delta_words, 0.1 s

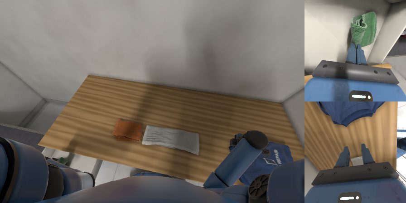R 460 719 194, 16 98 12, -33 17 -93, 38. L -639 927 118, -29 95 6, -93 -30 19, 6. Base. Head 3 54. Camera 1712, 0 81 58, 100 0 0

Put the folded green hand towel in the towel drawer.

R right 0 L right 10 down 11 near 2 tipleft 2 close 2 B500500500 E500500
